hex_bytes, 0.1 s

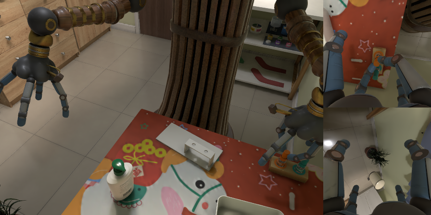R -437 562 593, -29 87 -41, -93 -35 -9, 195, tips 0 -110 179, 110 0 179, 0 109 179, -110 0 179. L 416 665 485, -14 99 -7, -45 0 90, 13, tips 0 15 178, 116 0 177, 0 -17 179, -116 0 177. Base. Camera 762, 0 69 72, 100 0 0

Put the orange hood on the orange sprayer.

8008008008008008000008008008008008008008008008008008008007FC7FE82A800800800FF3800800800800800800800800800800800800800800800
